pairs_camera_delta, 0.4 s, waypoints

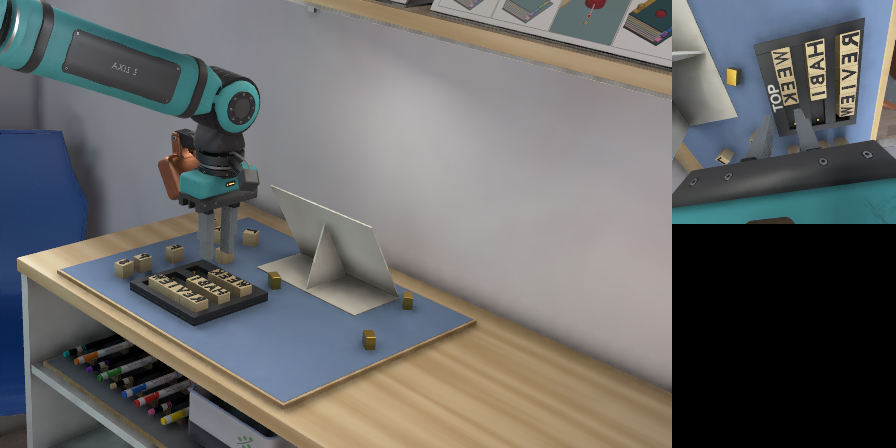R -175 35 1648, -7 93 36, -69 22 -69, 29. Camera 1490, 7 -93 -36

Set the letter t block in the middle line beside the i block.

position x=-26 y=-62 z=+148 rotation rx=+0.3 ry=-8.3 rz=-3.5 grip=-1
